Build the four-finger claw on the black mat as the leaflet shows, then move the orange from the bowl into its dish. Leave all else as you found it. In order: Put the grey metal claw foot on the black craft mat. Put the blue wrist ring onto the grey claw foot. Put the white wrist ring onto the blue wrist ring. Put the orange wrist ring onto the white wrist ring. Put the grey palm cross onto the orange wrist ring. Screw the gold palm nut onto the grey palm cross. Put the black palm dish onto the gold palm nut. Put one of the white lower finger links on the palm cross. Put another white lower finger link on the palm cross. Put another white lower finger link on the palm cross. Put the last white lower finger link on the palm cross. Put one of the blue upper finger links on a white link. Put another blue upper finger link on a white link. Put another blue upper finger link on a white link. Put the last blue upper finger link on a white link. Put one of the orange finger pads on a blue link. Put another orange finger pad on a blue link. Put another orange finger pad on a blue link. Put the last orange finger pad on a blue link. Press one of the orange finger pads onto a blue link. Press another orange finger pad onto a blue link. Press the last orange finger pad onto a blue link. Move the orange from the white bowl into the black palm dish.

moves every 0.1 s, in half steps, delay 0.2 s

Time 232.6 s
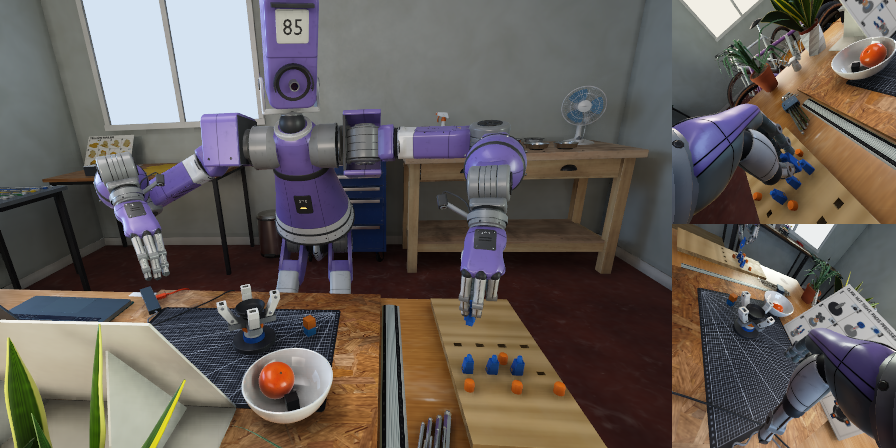C518 R398576427499600500563501422096t515488623i521606624m504606625r487607622e354561504 L550583386500600500542500591008t514466624i524443625m506443625r489457556e594524474

L398482530500528500500e490486472
L399484529501526503500e484484467
L399486529501526503500t503490497i498507498m500503499e480484460
L398486530500526500500t503491498i498506498m500502499e477482454
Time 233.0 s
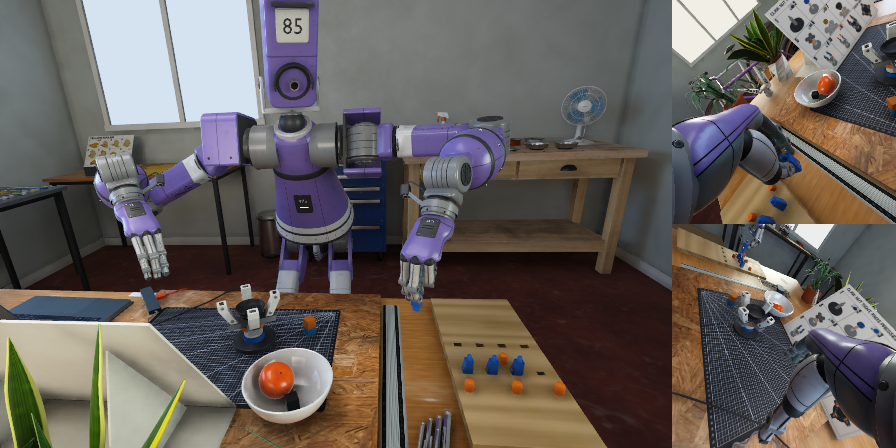C518 R398576427499600500563501422096t515488623i521606624m504606625r487607622e354561504 L527579393500600500559500581008t514466624i524443625m506443625r489456555e591521468

L398488530500528500500t503492498e470480448
L399490529501528503500e467478447
L399492529501526503500
L397492530500526500500
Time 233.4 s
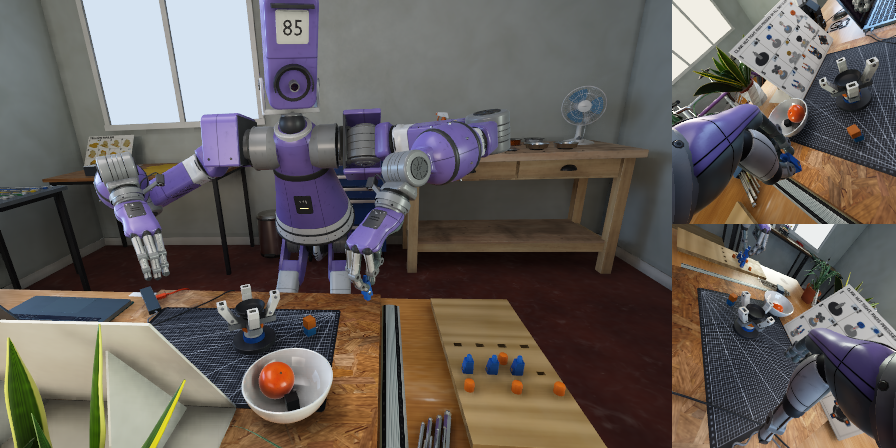C518 R398576427499600500563501422096t515488623i521606624m504606625r487607622e354561504 L505577400500600500574500567008t515466624i524443626m506443625r489456555e585516457

L396494531500528500500
L398496530499528502500e441482440
L401498530499526502500e437482443
L410502525502524501500e439488448
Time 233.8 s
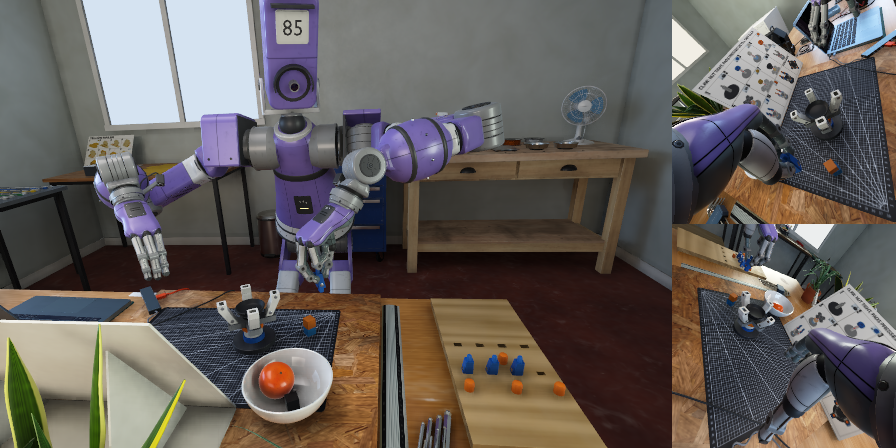C518 R398576427499600500563501422096t515488623i521606624m504606625r487607622e354561504 L483576407500600500587500550008t515466624i524443626m506443625r489456555e573512443

L425506522502520501500e445494458
L444510516499514502500e455498470
L468508510499508502500e477504483
L486506506e490502493
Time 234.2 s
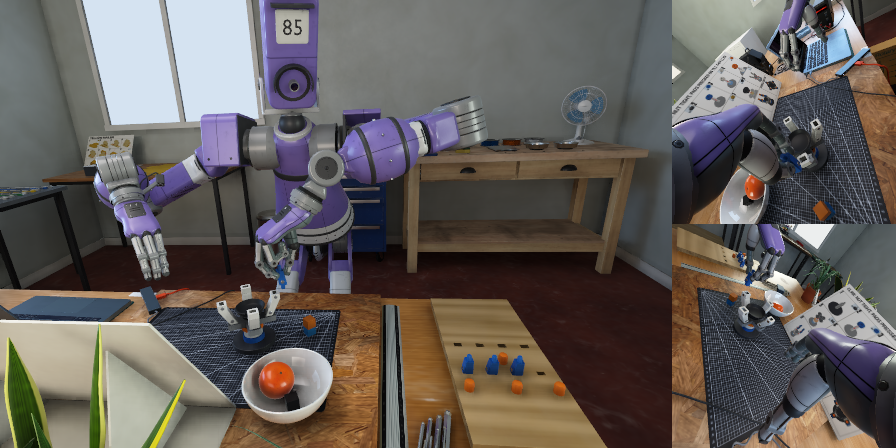C518 R398576427499600500563501422096t515488623i521606624m504606625r487607622e354561503 L466577412500600500593500537008t515466624i524443626m506443625r489456555e560510434

L496502500e495500497
hold
hold
hold
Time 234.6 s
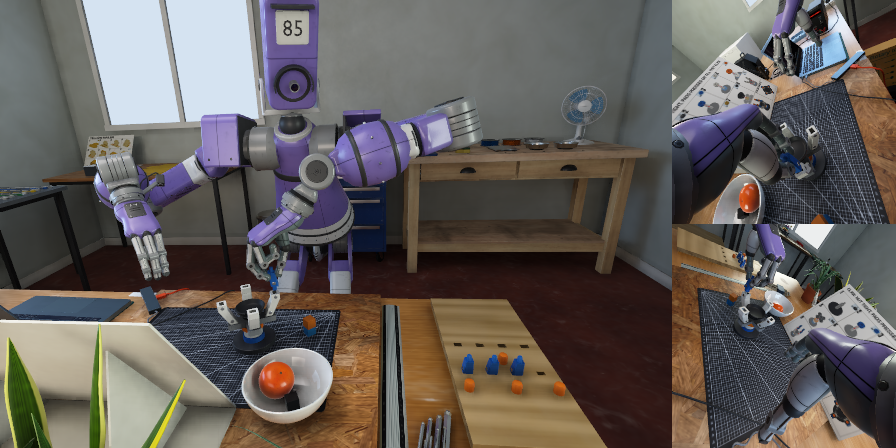C518 R399576427499600500563501422096t515488623i521606624m504606625r487607622e354561503 L464578413499600500594500535008t515466624i524443626m506443625r489456555e559511433

L500502500501496498500
L498502499502492496500
L497502496503486495500
L497504494504482493500
L497504496503484495500
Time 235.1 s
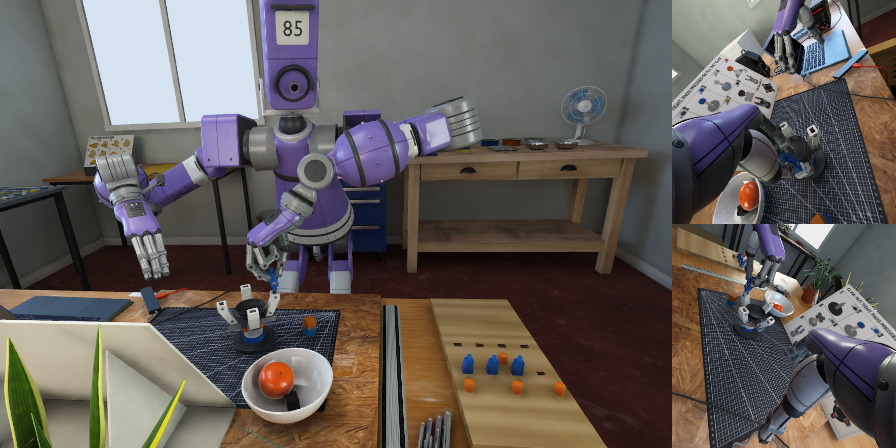C518 R398576427499600500563501422096t515488623i521606624m504606625r487607622e354561503 L464578413501600501592499539008t515466624i524443626m506443625r489456555e557510432

L499502497502490496500
hold
L498500499501498498500
hold
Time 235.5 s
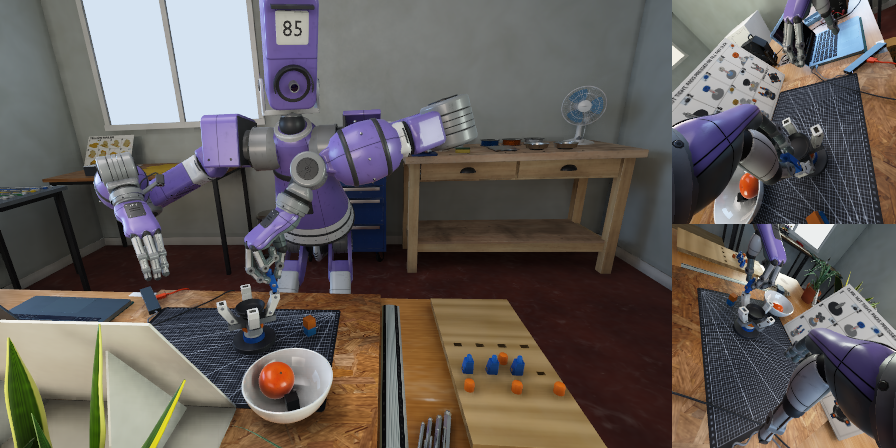C518 R398576427499600500563501422096t515488623i521606624m504606625r487607622e354561503 L464578412504600504587494548008t515466624i524443626m506443625r489456555e555510431

hold
hold
L499502502
L499506502498500499500
L499508502
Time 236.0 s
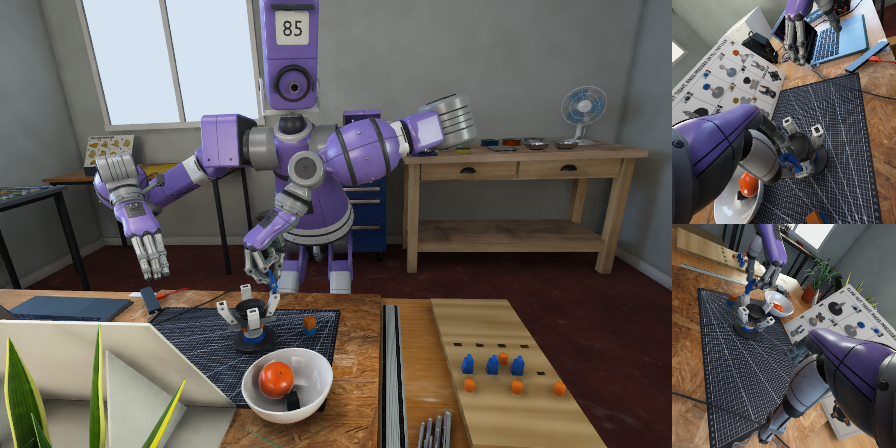C518 R398576427499600500563501422096t515488623i521606624m504606625r487607622e354561503 L464578412505600504587494549008t515466624i524443626m506443625r489456555e555509431

L500510500
L500512500501498498500
L500512500
L500510500
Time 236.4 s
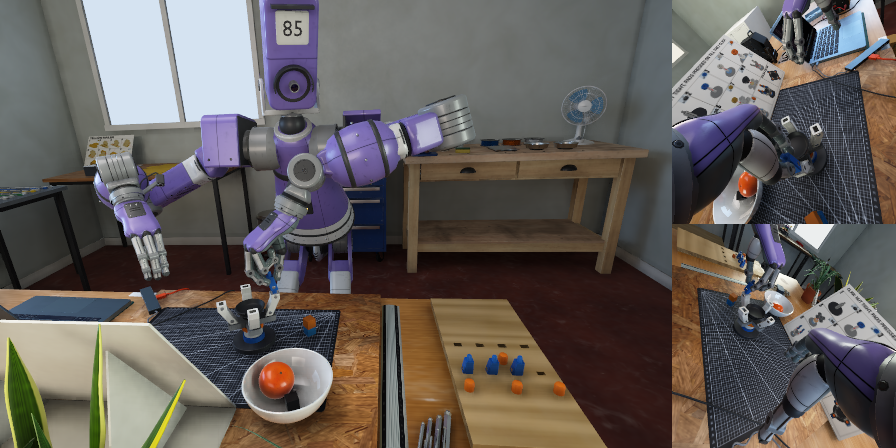C518 R398576427499600500563501422096t515488623i521606624m504606625r487607622e354561503 L463580412506600503587493549008t515466624i524443626m506443625r489456555e554510430

hold
hold
hold
Lt501495499i499503499m500501500
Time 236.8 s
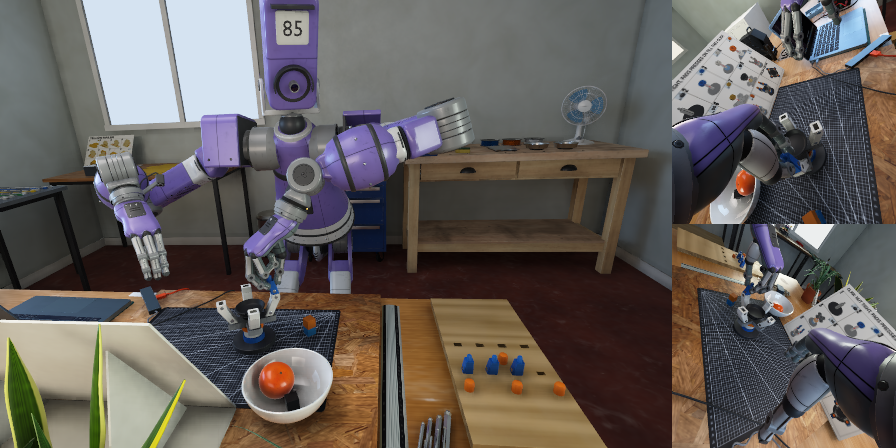C518 R399576427499600500563501422096t515488623i521606624m504606625r487607622e354561503 L463582412506600504587493549008t515466624i524443626m506443624r489456555e554511430

Lt500501500i500501500m500501500
Li500499500m500499500
Lt500501500i500498500m500498500
Lt500501500i500497500m500497500
Lt500503500i500497500m500496500
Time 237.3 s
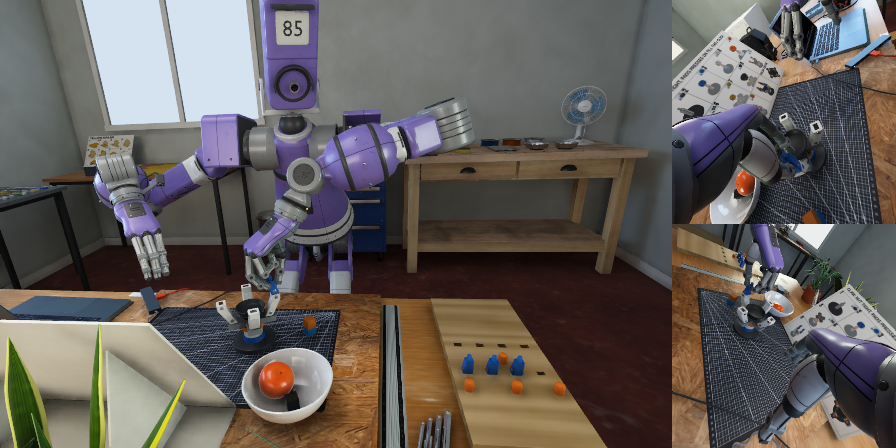C518 R398576427499600500563501422096t515488623i521606624m504606625r487607622e354561503 L463582412506600504587493549011t515468625i524442626m506443625r489456555e554511430

Lt500508500i500490500m500491500r500502504
Lt500506500r500501505
Lm500494501r500501505
Lr501501505
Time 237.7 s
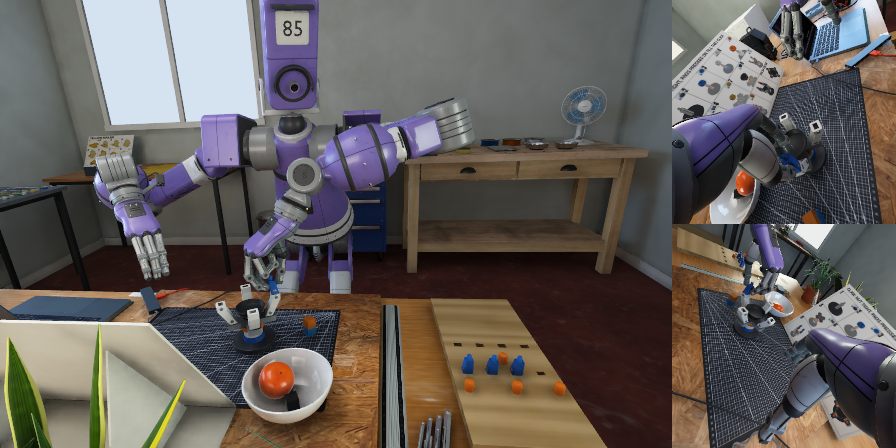C518 R398576427499600500563501422096t515488623i521606624m504606625r487607622e354561503 L463582412506600504587493549023t514473625i524435626m506436625r489458558e554511430

Lr501501505
Lm500499500r500501504
hold
Lt501500500r500501501
